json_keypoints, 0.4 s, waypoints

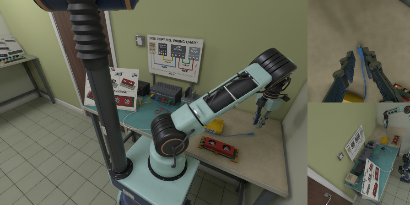R 562 -298 932, 0 -1 -100, -71 -70 0, 20. Base. Camera -300 -156 1527, 70 45 -56, 53 -85 -2
{"arm": {"points": [562.1, -297.2, 1052.1, 576.6, -283.7, 932.0, 547.8, -311.9, 932.1]}, "base": [0.0, 0.0, 0.000]}

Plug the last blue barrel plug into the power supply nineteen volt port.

{"arm": {"points": [548.0, -282.9, 989.1, 562.1, -269.2, 869.1, 533.8, -297.9, 869.2]}}
